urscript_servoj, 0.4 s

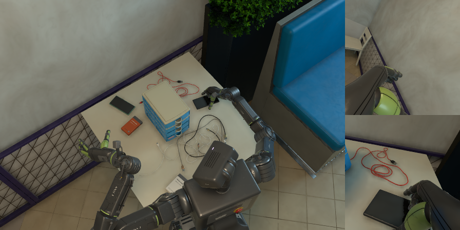R joints 44 34 -29 72 -123 58 -160, 636 -242 13, 3 43 -90, 100 -3 2, 65, tips 16 -9 124, 15 100 126, 6 44 74, -10 40 66, -22 39 60. L joints 29 112 23 129 69 -91 147, 372 417 515, 95 -5 -31, -4 -100 4, 96, tips 15 12 123, 21 -106 124, 4 -106 125, -13 -107 122, -28 -104 102. Torso joints 311. Base. Camera -368 342 1812, 47 -17 -86, -38 -93 -2
servoj([0.7625, 0.5859, -0.5100, 1.2531, -2.1488, 1.0117, -2.7871]) # right
rq_move(81) # right
set_thumb([0.016, -0.009, 0.124]) # right
set_index([0.015, 0.100, 0.126]) # right
set_middle([0.006, 0.044, 0.074]) # right
set_ring([-0.010, 0.040, 0.066]) # right
set_little([-0.022, 0.039, 0.060]) # right
servoj([0.5122, 1.9477, 0.3931, 2.2444, 1.2036, -1.5900, 2.5668]) # left
rq_move(0) # left
set_thumb([0.015, 0.012, 0.123]) # left
set_index([0.021, -0.106, 0.124]) # left
set_middle([0.004, -0.106, 0.125]) # left
set_ring([-0.013, -0.107, 0.122]) # left
set_little([-0.028, -0.104, 0.102]) # left
set_torso([0.311])
set_base([0.000, 0.000, 0.0000])

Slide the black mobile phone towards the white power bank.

servoj([0.7539, 0.5834, -0.5149, 1.2485, -2.1512, 1.0025, -2.7939]) # right
rq_move(125) # right
set_thumb([0.015, 0.004, 0.124]) # right
set_index([0.015, 0.091, 0.126]) # right
set_middle([0.006, 0.044, 0.075]) # right
set_ring([-0.010, 0.041, 0.066]) # right
set_little([-0.021, 0.040, 0.060]) # right
servoj([0.5088, 1.9497, 0.3938, 2.2433, 1.2035, -1.5880, 2.5681]) # left
set_base([0.000, 0.000, 0.0001])
